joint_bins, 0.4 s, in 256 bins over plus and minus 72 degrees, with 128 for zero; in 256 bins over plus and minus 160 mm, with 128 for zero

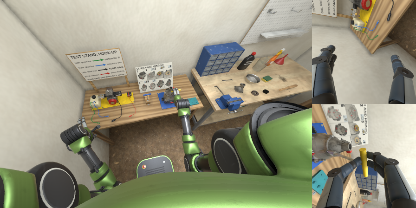R joints 7 -7 110 -1 -64 -1, 618 -285 1134, 97 -11 -20, 20 1 98, 7, tips 0 -12 144, 12 11 146, -12 12 146. L joints 26 -15 134 0 -109 0, 425 385 1148, 69 33 -65, -58 -28 -76, 126, tips 0 75 145, 12 -74 147, -12 -74 147. Torso joints 842. Base. Head -12 58. Camera 100 -14 1834, 52 -11 -85, -21 -98 0

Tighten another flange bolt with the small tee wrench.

126 142 124 126 102 129 0 128 128 128 128 128 128 128 128 128 128 128 128 128 128 128 255 128 128 128 128 128 128 128 128 128 128 128 128 128 128 128
